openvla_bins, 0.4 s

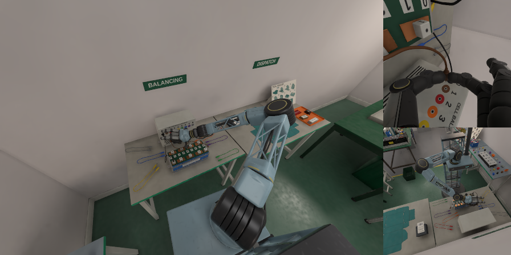R -167 99 1010, -90 27 34, -43 -49 -76, 4, tips 0 -16 159, 30 94 176, 0 12 159, -30 94 176. Camera 954, 0 -71 -71

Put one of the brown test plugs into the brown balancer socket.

124 125 133 128 128 128 0 128 122 132 128 123 130 128 137 136 128 124 130
